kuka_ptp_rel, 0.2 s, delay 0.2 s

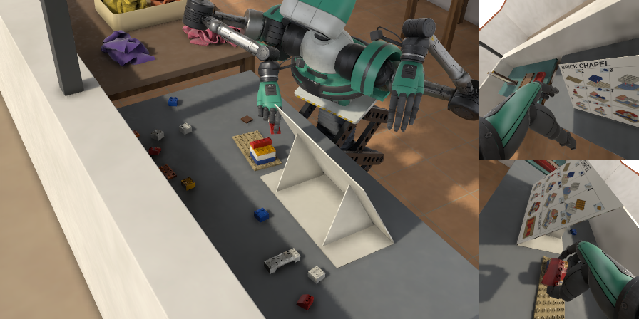R joints 131 40 -97 135 -102 60 -124, 396 26 114, -1 0 -100, 69 72 -1, 38, tips 15 10 124, 16 81 125, 6 44 64, -10 41 57, -21 40 52. L joints 53 93 20 116 88 -114 43, 390 423 337, 0 0 -100, -91 -42 0, 96, tips 15 12 123, 21 -106 124, 4 -106 125, -13 -107 122, -28 -104 102. Torso joints 110. Base. Camera 1584 971 1189, -57 -53 -63, -68 73 0

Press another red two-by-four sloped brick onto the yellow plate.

R: PTP_REL {A1 0.81, A2 -6.49, A3 -1.45, A4 -3.79, A5 -1.89, A6 7.47, A7 14.94}
R: GRIP(23.0)
R: SET_little({little_x -0.7, little_y 1.3, little_z -1.2})
L: PTP_REL {A1 0.09, A2 -0.41, A3 -0.02, A4 0.15, A5 -0.29, A6 -0.27, A7 0.00}
